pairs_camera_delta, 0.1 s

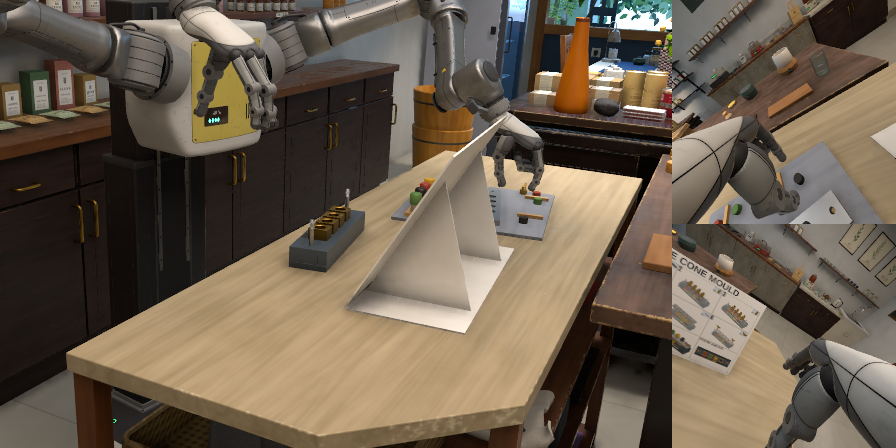R -143 -157 1088, -5 95 31, 82 21 -54, 104, tips 9 -10 133, 25 112 135, 6 113 135, -11 113 131. L 383 -88 1621, -5 95 31, -96 -14 26, 28, tips 14 -20 134, 16 -82 136, 7 -47 80, -11 -43 71. Base. Camera 1337, 4 -95 -31

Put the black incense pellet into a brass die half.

R: position x=+1 y=+0 z=+0 rotation rx=+0.0 ry=+0.0 rz=+0.1 thumb thumb_x=+0 thumb_y=+0 thumb_z=+0 index index_x=+0 index_y=+0 index_z=+0 middle middle_x=+0 middle_y=+0 middle_z=+0 ring ring_x=+0 ring_y=+0 ring_z=+0 | L: position x=+21 y=+30 z=+17 rotation rx=-0.3 ry=+0.0 rz=-0.4 thumb thumb_x=+0 thumb_y=+0 thumb_z=+0 index index_x=+0 index_y=+0 index_z=+0 middle middle_x=+0 middle_y=+0 middle_z=+0 ring ring_x=+0 ring_y=+0 ring_z=+0 | base forward=+0 left=+0 turn_left=+0.0
